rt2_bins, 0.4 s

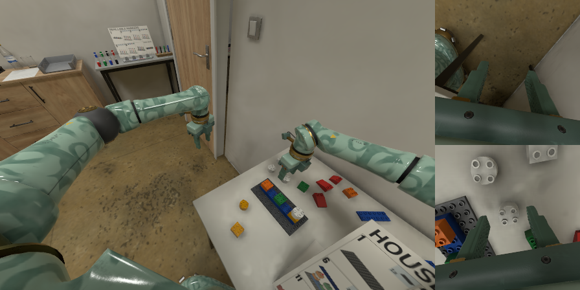R 574 -133 804, 0 -1 -100, 72 -69 1, 52. L 588 236 853, 1 0 -100, 94 -34 1, 52. Base. Camera 174 26 1302, 66 23 -71, 32 -95 0

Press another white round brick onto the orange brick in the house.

0 126 125 109 128 127 125 134 128 128 128 128 128 128 135 128 128 128
